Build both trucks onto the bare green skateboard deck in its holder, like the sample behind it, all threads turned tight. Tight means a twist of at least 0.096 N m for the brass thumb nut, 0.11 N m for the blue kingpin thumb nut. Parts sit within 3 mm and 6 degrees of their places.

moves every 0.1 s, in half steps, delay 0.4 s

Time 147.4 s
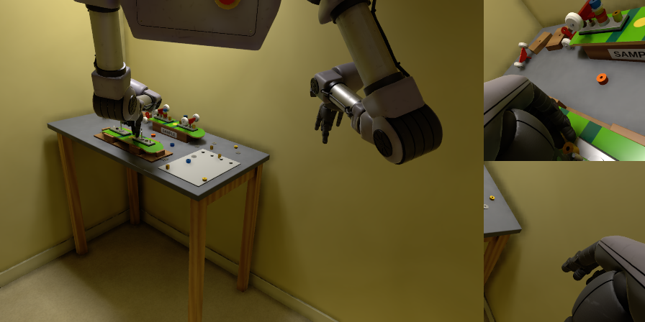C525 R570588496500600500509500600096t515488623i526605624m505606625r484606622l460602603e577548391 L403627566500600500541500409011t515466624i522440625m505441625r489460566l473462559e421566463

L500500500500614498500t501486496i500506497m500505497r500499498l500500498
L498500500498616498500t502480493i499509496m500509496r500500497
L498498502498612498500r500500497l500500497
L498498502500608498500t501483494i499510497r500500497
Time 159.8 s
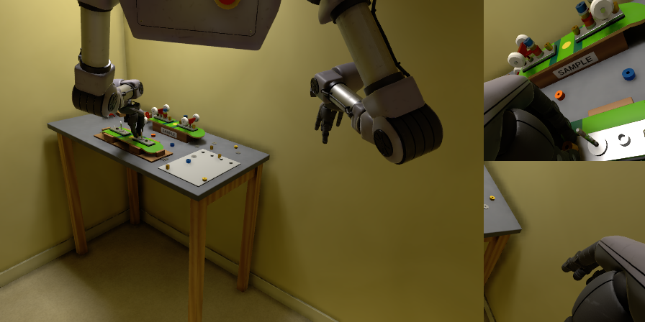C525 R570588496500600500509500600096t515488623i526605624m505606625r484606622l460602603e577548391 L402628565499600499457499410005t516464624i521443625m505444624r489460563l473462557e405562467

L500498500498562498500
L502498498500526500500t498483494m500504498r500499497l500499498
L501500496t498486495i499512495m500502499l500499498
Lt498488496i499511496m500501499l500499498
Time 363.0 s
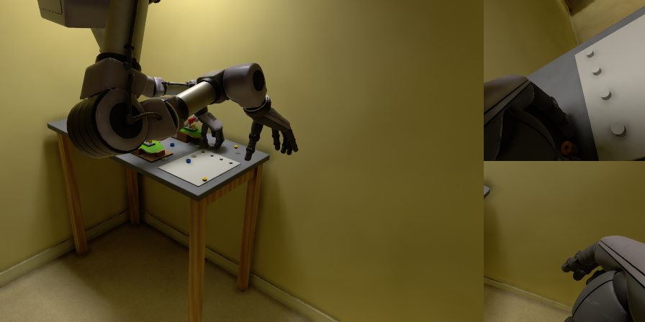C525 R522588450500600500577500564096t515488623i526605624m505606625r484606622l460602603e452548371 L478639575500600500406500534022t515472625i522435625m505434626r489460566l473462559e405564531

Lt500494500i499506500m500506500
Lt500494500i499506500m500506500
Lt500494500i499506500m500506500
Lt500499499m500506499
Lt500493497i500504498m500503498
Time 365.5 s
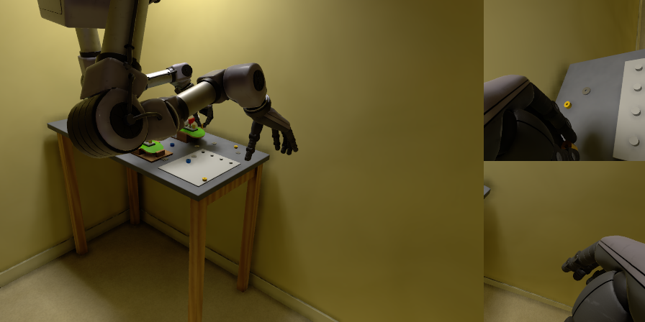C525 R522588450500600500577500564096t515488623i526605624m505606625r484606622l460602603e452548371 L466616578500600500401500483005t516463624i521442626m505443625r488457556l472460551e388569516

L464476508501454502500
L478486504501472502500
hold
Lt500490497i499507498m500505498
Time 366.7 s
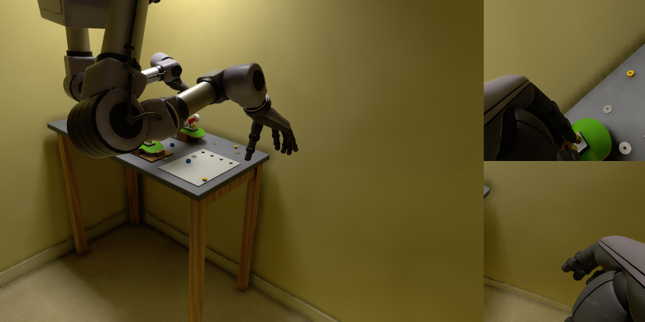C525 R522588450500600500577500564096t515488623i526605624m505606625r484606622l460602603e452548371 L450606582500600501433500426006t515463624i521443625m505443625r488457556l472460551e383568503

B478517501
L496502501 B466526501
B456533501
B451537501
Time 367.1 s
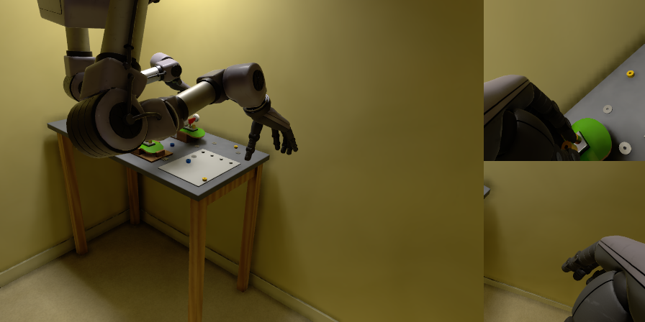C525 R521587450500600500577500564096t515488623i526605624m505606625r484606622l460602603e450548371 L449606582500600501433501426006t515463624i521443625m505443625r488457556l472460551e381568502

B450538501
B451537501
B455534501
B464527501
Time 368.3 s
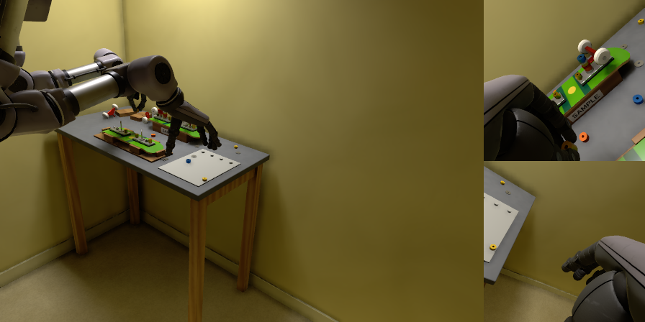C525 R472588448500600500577500564096t515488623i526605624m505606625r484606622l460602603e402548369 L400606580500600501433500425006t515463624i521443625m505443625r488457556l472460551e333568500

L475506506500470500500
L461510508500454500500
L454512511500444500500
L452514512500442500500t500488496
L451514510500440500500t500486495i499507497m500506497
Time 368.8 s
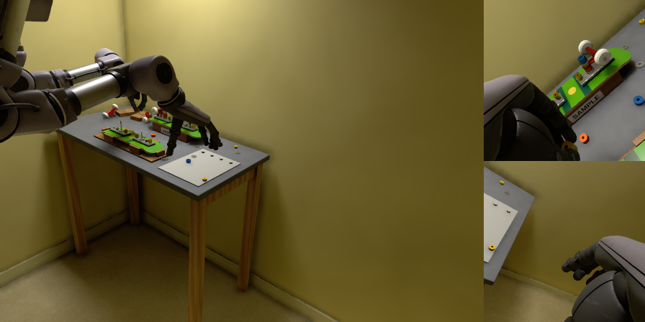C525 R473588448500600500577500564096t515488623i526605624m505606625r484606622l460602603e403548369 L400606580500600501436500423006t515463624i521443625m505443625r488457556l472460551e333568500

L449512511501440502500t500485494i499508497m500507496
L449514511501438502500t501484494i499509497m500508496
L450514513500438500500
L454518511500442500500
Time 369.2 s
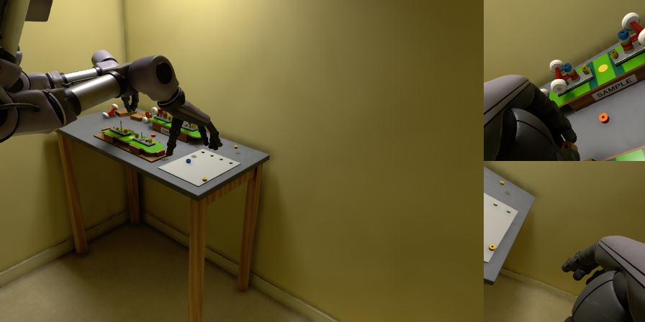C525 R473588448500600500577500564096t515488623i526605624m505606625r484606622l460602603e403548369 L391608582500600500467500406006t515463624i521443625m505443625r488457556l472460551e331568497

L454532511500444500500
L460548509500452500500
L473556507498466501500t501487495i499508497m500506497
L488552504498482501500t501489497i500507498m500506498
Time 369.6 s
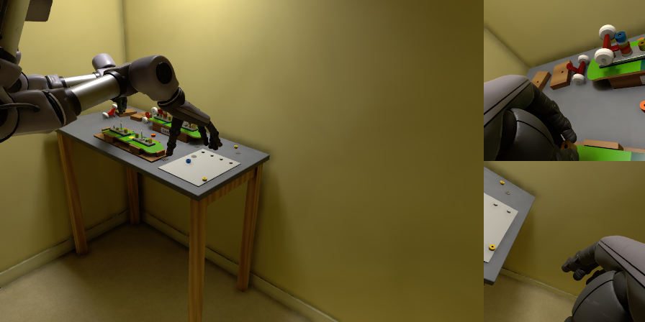C525 R473588448500600500577500564096t515488623i526605624m505606625r484606622l460602603e403548369 L381611585500600500510500400005t515463624i521443625m505443625r488457556l472460551e330568498

L496534501t500490497m500505498
hold
hold
hold
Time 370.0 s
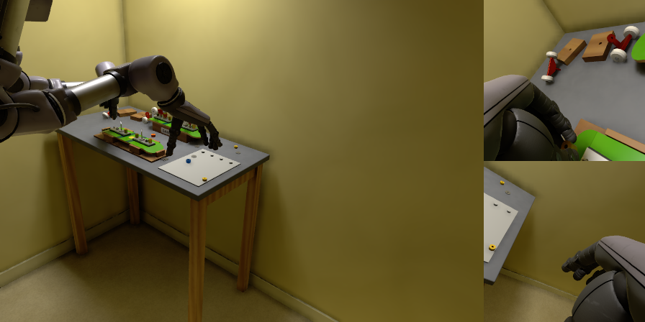C525 R472588448500600500577500564096t515488623i526605624m505606625r484606622l460602603e403548369 L372621587500600500543500410005t515463624i521443625m505443625r488457556l472460551e329569503

hold
hold
L502500499
L503500500
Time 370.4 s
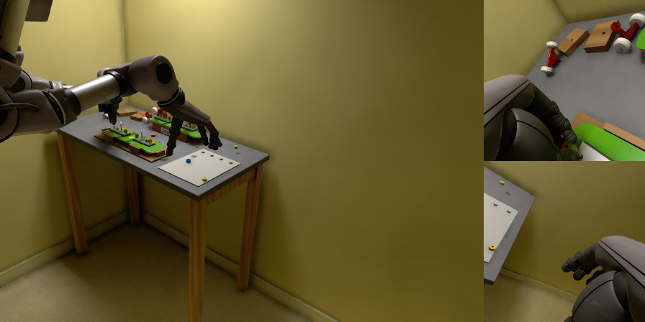C525 R473588448500600500577500564096t515488623i526605624m505606625r484606622l460602603e403548369 L372624587500600500545500410006t515463624i521443625m505443625r488457556l472460551e329569503

hold
hold
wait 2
L500504500t501489496
L500508500502500499500
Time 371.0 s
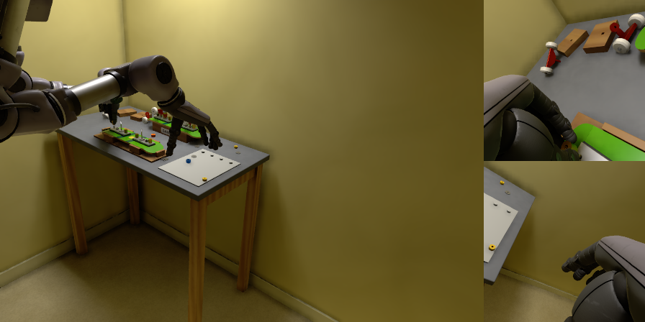C525 R473588448500600500577500564096t515488623i526605624m505606625r484606622l460602603e403548369 L372624587500600500545500410006t515463624i521443625m505443625r488457556l472460551e330569503

L500508500
L499508498
L500508500
L500510500
L500508500
L500506500
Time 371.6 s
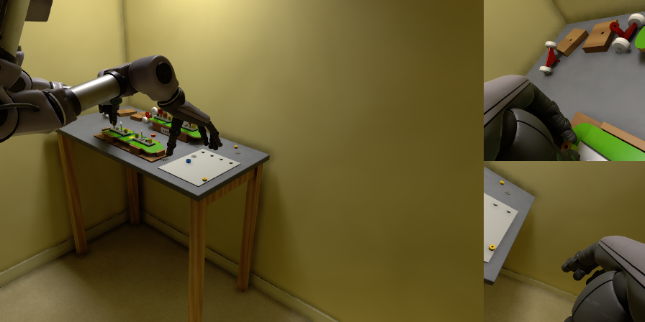C525 R473588448500600500577500564096t515488623i526605624m505606625r484606622l460602603e403548369 L372625587500600500545500410005t515463624i521443625m505443625r488457556l472460551e329569503

L500504500
Lt502488496
Lt502489497
hold
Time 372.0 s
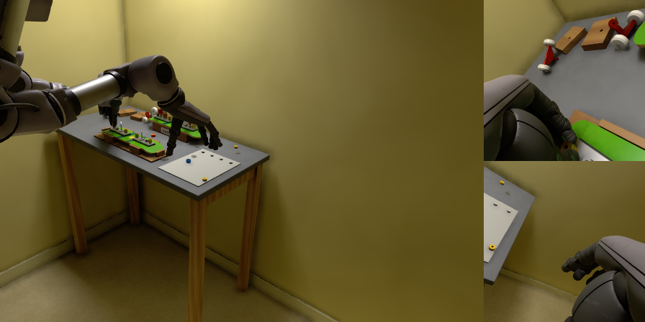C525 R473588448500600500577500564096t515488623i526605624m505606625r484606622l460602603e403548369 L372627587500600500545500410005t515463624i521443625m505443625r488457556l472460551e329569503

L500502500500508500500t501489497
L500502500500548500500
L500502500500590500500t501488496
L499502498500616500500t501487496m500505498
L499502498500620500500t501485495i499507497m500505498
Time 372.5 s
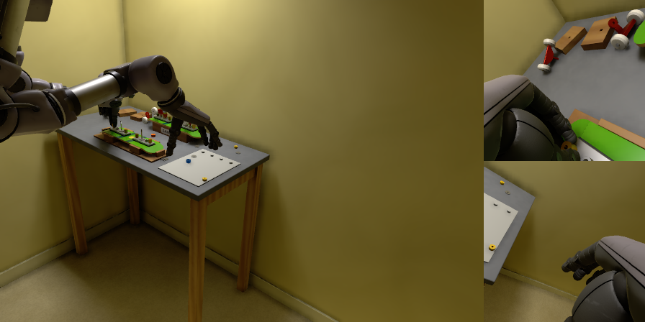C525 R473588448500600500577500564096t515488623i526605624m505606625r484606622l460602603e403548369 L372627587500600500543500410005t516464624i521443625m505443625r488457556l472460551e329569503

L499500498500622500500i499508497m500506498
L497500500500622497500
L497502500500622497500
L499502498499616498500
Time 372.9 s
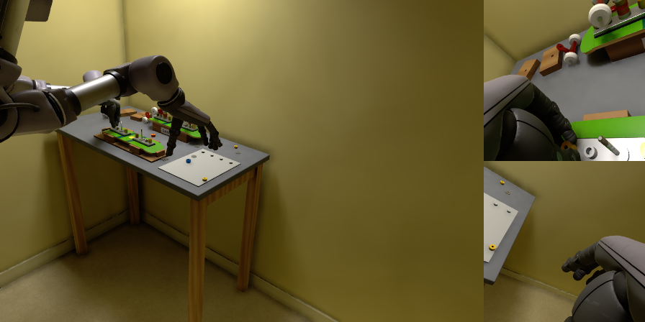C525 R472588448500600500577500564096t515488623i526605624m505606625r484606622l460602603e403548369 L372627586500600500484500401005t516464624i521444625m505444625r488457556l472460551e317567501

L500500500499576498500
L500500500499532498500
hold
Lt499487496i500507498m500504498
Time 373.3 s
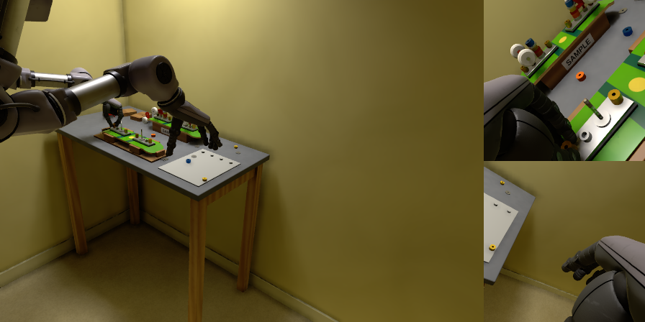C525 R472588448500600500577500564096t515488623i526605624m505606625r484606622l460602603e403548369 L372627586500600501415500447005t516463624i521443625m505444625r488457556l472460551e298562514

Lt499490496i500505498m500503498
Lt500496499i500502499m500501499
L502500499500490500500t501500500i500499500m500501500
L500500500500452500500t501501500m500499500
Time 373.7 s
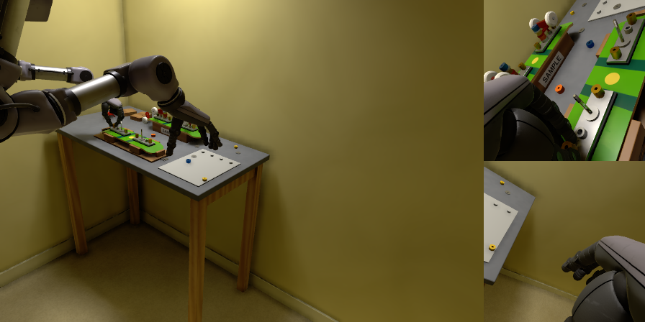C525 R472588448500600500577500564096t515488623i526605624m505606625r484606622l460602603e403548369 L372627586500600500405500468005t516463624i521443625m505444625r488457556l472460551e293558524

L500500500500410500500i500499500
L500500500500386500500t500501500i500499500m500499500
L501500502500382500500t500503500i500498500m500497500
L501498502501380502500t500504500i500497500m500496500
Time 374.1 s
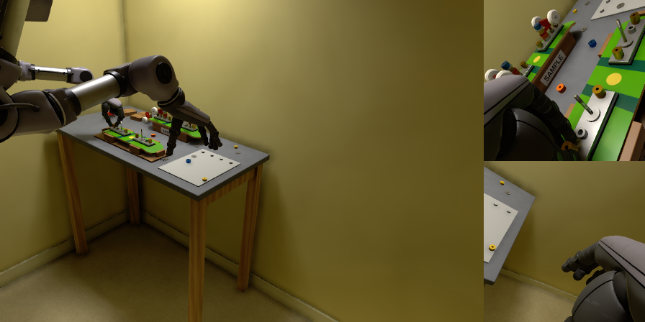C525 R472588448500600500577500564096t515488623i526605624m505606625r484606622l460602603e403548369 L372627586500600500407500462007t516465625i521442625m505443625r488457556l472460551e293558524

L503498500501380502500t500502500m500497500
L504498502501376502500t499501500r500502504l500502503
L502498503502388503500t499500500r500501505l501502505
L502496503502426503500r500501505l501502506
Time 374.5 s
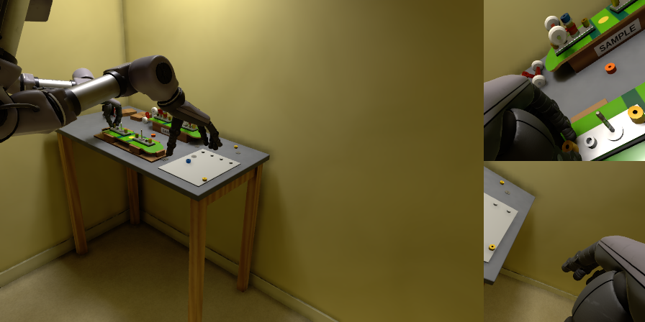C525 R473588448500600500577500564096t515488623i526605624m505606625r484606622l460602603e403548369 L372627586501600499460499408012t516467625i522440626m505440625r488457556l472460551e305564507

L500498500501468502500r500501505l500501505
Lr500501505
hold
Lt500497500i500503500m500502500l500500501
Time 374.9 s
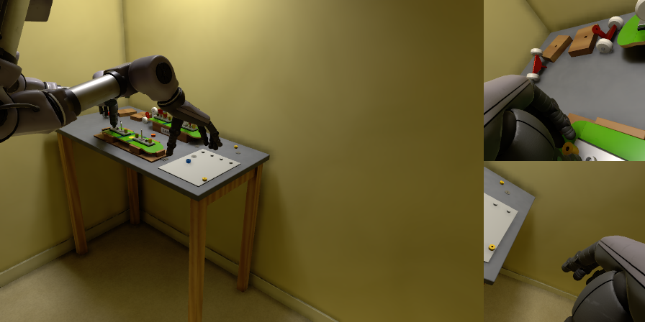C525 R473588448500600500577500564096t515488623i526605624m505606625r484606622l460602603e403548369 L372627587501600500538500408016t515469625i522438626m505438625r488459560l473462555e325568502

Lt500494500i499506500m500505500
Lm500505500
L500502500498502501500t500499500i499506500m500506500
L500502500498510501500i500502499m500506499
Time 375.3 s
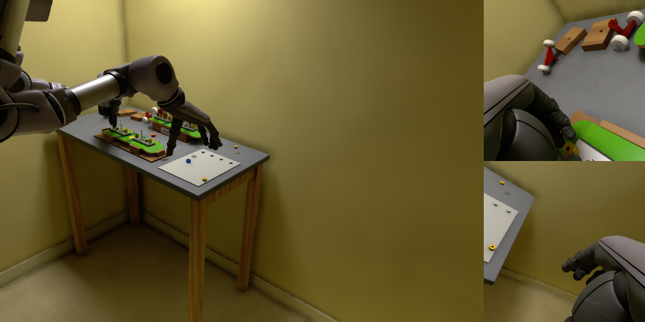C525 R473588448500600500577500564096t515488623i526605624m505606625r484606622l460602603e403548369 L372627587500600500544500410016t515469625i522438626m505438625r489460565l473462559e329569503

L500502500500548500500t500494498i500503498m500502498
L500502497500590500500t501486496i500505498m500503498r500500498l500500498
L498502497500614500500t501482494i499507498m500505497r500500497
L497500500502618499500t501483494i499509497m500506497r500500497l500500497
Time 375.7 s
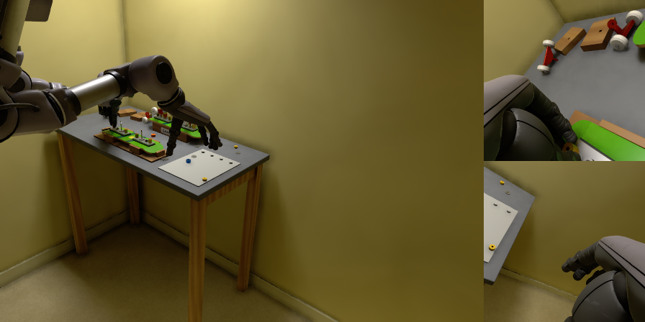C525 R473588448500600500577500564096t515488623i526605624m505606625r484606622l460602603e403548369 L372627587500600500543500410008t515466625i521443626m505444626r489460566l473462559e329569503

L497500500502618499500m500507497r500500497
L497500500502620499500r500500497l500500498
L497500500499618498500r500500497l500500498
L497500500499612498500
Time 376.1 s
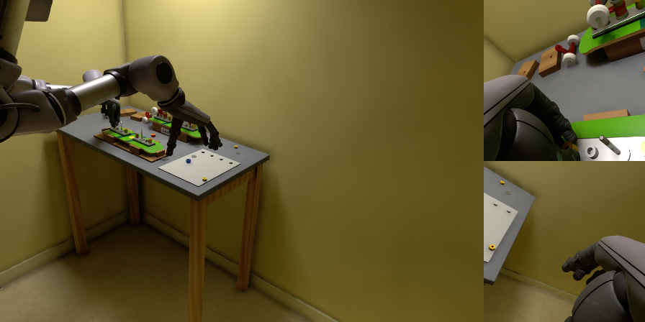C525 R473588448500600500577500564096t515488623i526605624m505606625r484606622l460602603e403548369 L372627586499600500483500401005t516464624i521443626m505444625r489460563l473462558e317567502

L498498501499576498500r500499497l500499498
L500498500499530498500
Lr500499498l500499498
hold
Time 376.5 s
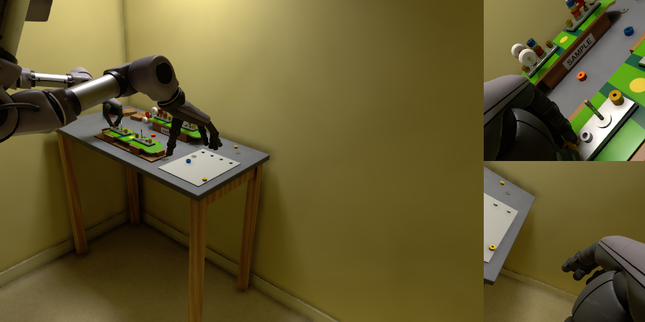C525 R472588448500600500577500564096t515488623i526605624m505606625r484606622l460602603e403548369 L372627586500600501411500454005t516463624i521443626m505444625r489460559l473462555e295560520

Lt500488496i499507497m500505497r500499499
L500500500t500496499i500502499m500502499r500500501
L500500500500492500500t500501500i500499500m500499500l500500501
L501500502500454500500
L501500502500412500500i500499500m500499500
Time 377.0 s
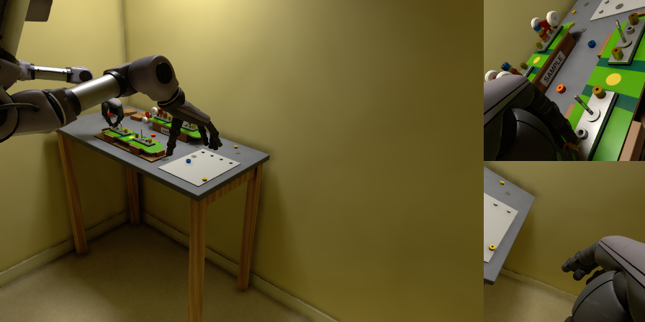C525 R472588448500600500577500564096t515488623i526605624m505606625r484606622l460602603e403548369 L372627586500600500406500466005t515463624i521443626m505444625r488458557l473461552e293558524

L502500499500388500500t500500499m500499500
L500500500500378500500t500502500i500497500m500497500
L503500500501380502500t501504500i500496500m500496500
L503500500501380502500t500503500
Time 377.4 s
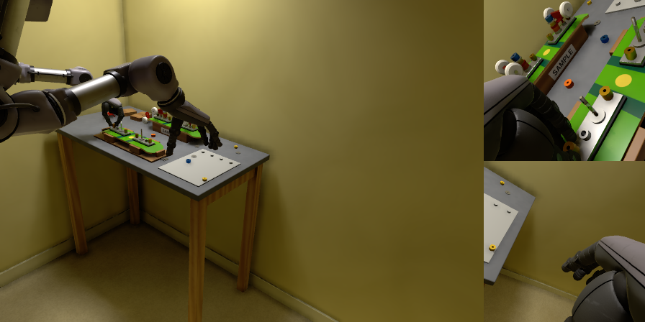C525 R472588448500600500577500564096t515488623i526605624m505606625r484606622l460602603e403548369 L372627587500600500414500448009t515466625i521442626m505443625r488458558l473461553e294559521

L504500502501380502500t500501500r500501503l500501503
L501500502501388502500i500500499r500501505l500501504
L501498502502426503500r500501506l500501504
L500498500502468503500i500501500r500501505l500500503
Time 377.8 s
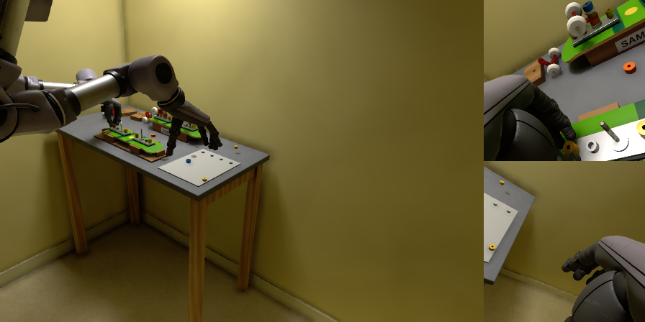C525 R472588448500600500577500564096t515488623i526605624m505606625r484606622l460602603e403548369 L372627587500600499480499402015t516469624i522438626m505439625r488458558l473461553e310566504

Ll500500502
hold
Lt500498500i500502500m500502500r500500501l500500501
L500502500498502501500t500495500i500505500m500506500
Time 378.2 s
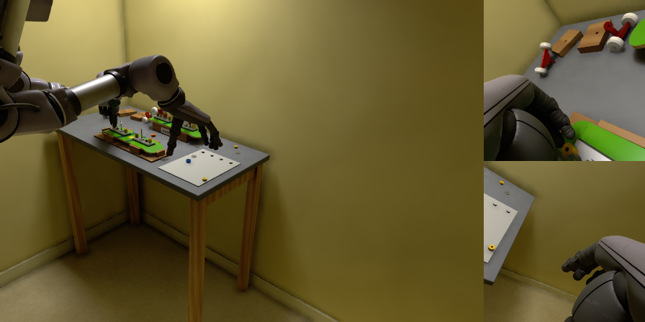C525 R473588448500600500577500564096t515488623i526605624m505606625r484606622l460602603e403548369 L372627587500600501543500410016t515469624i522437625m505438626r489460563l473462558e328568503

Li499506500
L498502501499502498500t500495500i499506500m500506500
L498500501499510498500t499500500m500501500
L499502498500548500500t500493498i500503499m500503498r500500499l500500499
L500502497500588500500t501486495i500505497m500505496r500500497l500500497
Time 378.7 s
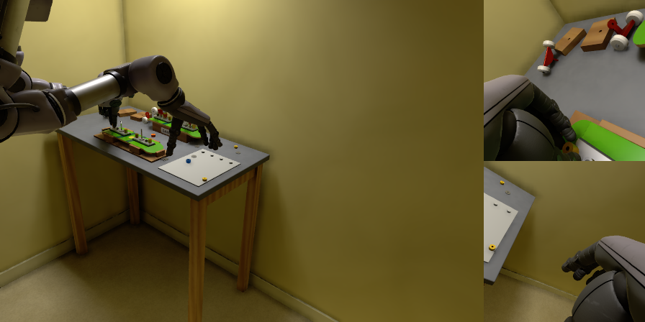C525 R473588448500600500577500564096t515488623i526605624m505606625r484606622l460602603e403548369 L372627587499600500543500410010t515466625i521441626m505442626r489460566l473462559e329569503

L498502497500614500500t502482494i499507497m500508496
L497500500500616500500t501485495i499508497r500500497l500500498
L497498500502620499500m500507497r500500497l500500498
L497500500500618497500r500500497l500500498
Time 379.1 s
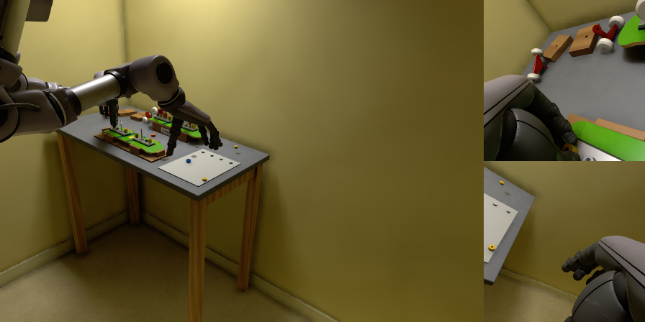C525 R473588448500600500577500564096t515488623i526605624m505606625r484606622l460602603e403548369 L372627587500600500522500403006t515465625i521444626m505444625r489460565l473462559e326568502

L497500500499620498500r500500497l500500498
L498498501499612498500
L500498500499574498500r500499497l500499498
hold
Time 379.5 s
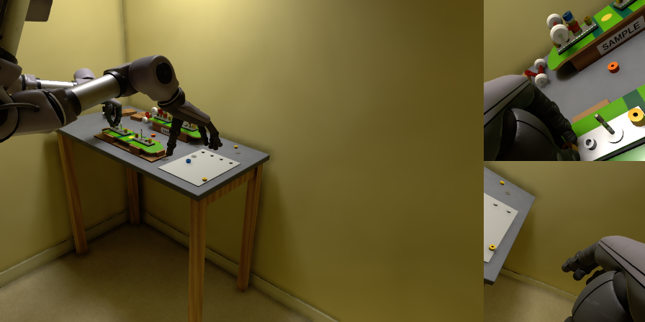C525 R473588448500600500577500564096t515488623i526605624m505606625r484606622l460602603e403548369 L372627587499600500445500417005t516464624i521444625m505444625r489460561l473462556e307565506

L502500499499506498500
Lr500499499l500499498
hold
Lt501489496i500506498m500505498
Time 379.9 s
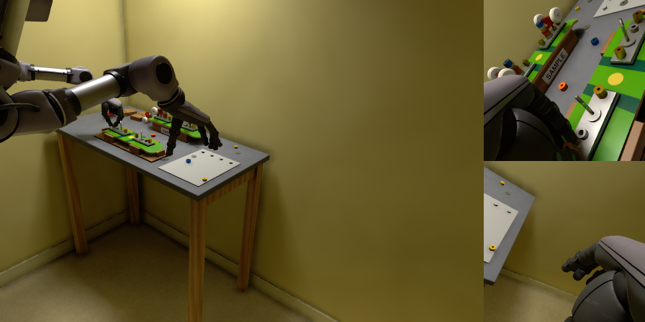C525 R472588448500600500577500564096t515488623i526605624m505606625r484606622l460602603e403548369 L372627586500600501406500466005t516464624i521444625m505444625r488459557l473461553e293558524

Lt500496499i500502499m500502499l500500501
L500500500500492500500t500501500i500499500m500499500r500501501
L500500500500454500500l500501501
L500500500498412501500t500501500i500499500m500499500
L502500499500386500500m500499500
L501500502501382502500t500503500i500497500m500497500
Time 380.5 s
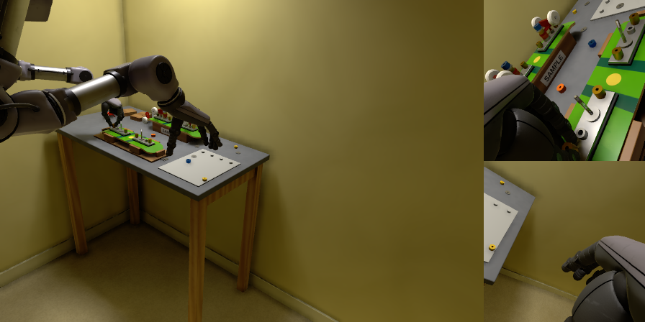C525 R473588448500600500577500564096t515488623i526605624m505606625r484606622l460602603e403548369 L372627586500600500406500466006t515464624i521443625m505444625r488458556l472460551e293558524

L501500502501378502500t500504499i500497499m500497499
L502500503501380502500t500502500i500497500
L502500503501380502500i500498500m500498500r500500503l500501503
L503498500501390502500r500501505l500501505
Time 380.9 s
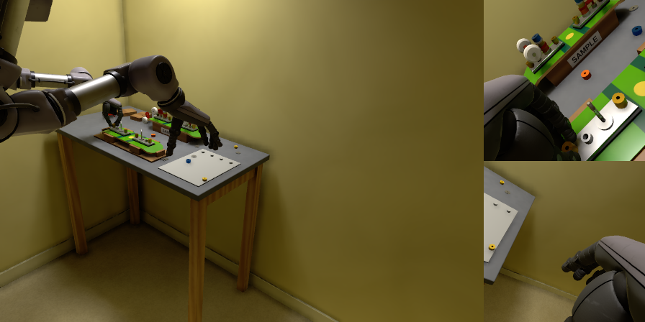C525 R473588448500600500577500564096t515488623i526605624m505606625r484606622l460602603e403548369 L372627587500600499434500425010t515466625i521441626m505442626r488459557l473461552e300563511

L501498502502428503500r500501506l500501505
L500500500502470503500r500500505l500500504
hold
L499500498r500500502
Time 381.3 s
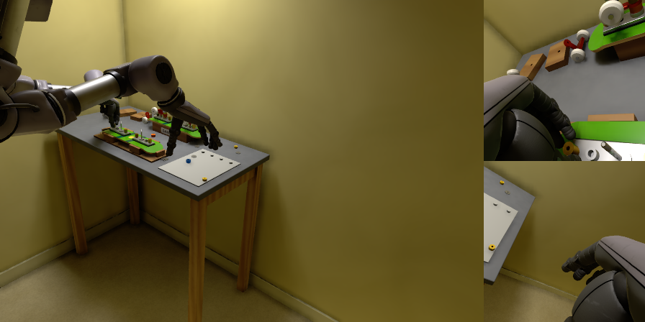C525 R473588448500600500577500564096t515488623i526605624m505606625r484606622l460602603e403548369 L372627587501600499521499402016t515469624i522438625m505438625r489460559l473462554e325568503

Lt500498500i500502500m500501500
Lt500494500i500505500m500504500r500500501
Li500505500m500505500
L500502500499502498500t500497500i499506500m500505500
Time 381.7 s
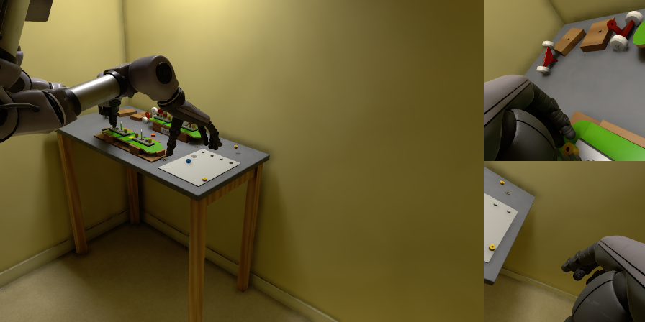C525 R472588448500600500577500564096t515488623i526605624m505606625r484606622l460602603e403548369 L372627587500600501543501410016t515469625i522437625m505438625r489460565l473462559e329569503

L500502500500510500500t500500499i499506500m500505500
L500502500500546500500t500496499i500502499m500501500
L499502498498588501500t501488497i500503498m500502499r500500498l500500499
L498500497500612500500t502483495i500505497m500504497r500500497l500500497
